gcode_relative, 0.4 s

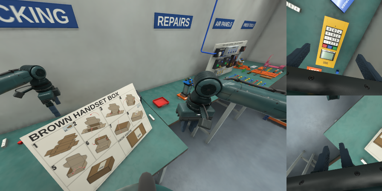R 372 -172 166, 1 0 -100, -5 100 0, 24. L 506 496 141, 0 0 -100, 80 60 0, 110. Base. Camera 117 3 504, 82 2 -57, 3 -100 0

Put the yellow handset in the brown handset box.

T2 G91 G1 X7.9 Y-16.0 Z-23.0 A0.0 B0.1 C-0.2 S110.0
